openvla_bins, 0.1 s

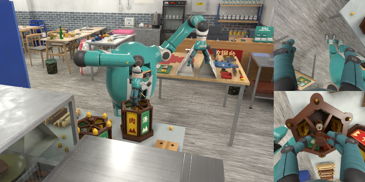R 0 58 1250, -2 93 38, -37 34 -86, 42, tips 0 -30 145, 12 29 146, -12 29 146. L 407 -186 1427, 0 92 39, -92 15 -36, 126, tips 0 75 145, 12 -74 147, -12 -74 147. Base. Camera 756, 0 -92 -39

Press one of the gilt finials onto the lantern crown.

128 122 126 128 128 128 85 128 128 128 128 128 128 128 128 128 128 128 128 128 128 128 255 128 128 128 128 128 128 128 128 128 128 128 128
